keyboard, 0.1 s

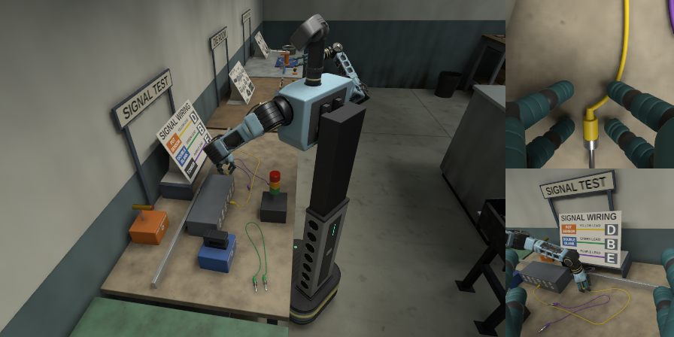R 262 431 1591, -92 16 -35, -32 21 92, 112, tips 19 -66 131, 19 66 131, -19 66 131, -19 -66 131. L -179 956 1294, -4 99 12, 96 0 29, 25, tips 19 21 131, 19 -21 131, -19 -21 131, -19 21 131. Base. Camera 973, -1 59 81, 100 3 0

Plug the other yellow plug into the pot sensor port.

L> x7 thumb 0 -2 0 index 0 2 0 middle 0 2 0 ring 0 -2 0
